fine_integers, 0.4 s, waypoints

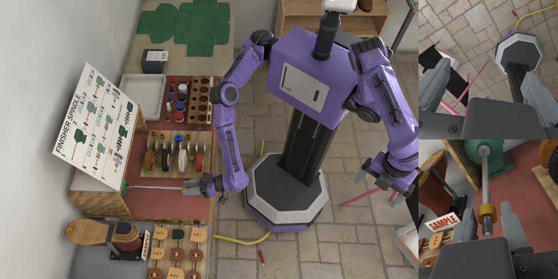R 648 -143 97, 68 -70 -22, -73 -63 -26, 33. L 424 413 492, 0 0 -100, 0 -100 0, 94. Camera 1018 397 1347, -40 -42 -82, -69 73 -4
64774,-14298,9687,19144,-11280,17219,3330,42351,41255,49239,-31411,10,-4,9400

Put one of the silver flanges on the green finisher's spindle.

61456,-11246,10219,19897,-11472,16418,3330,42318,41298,49235,-31415,-12,-8,9400
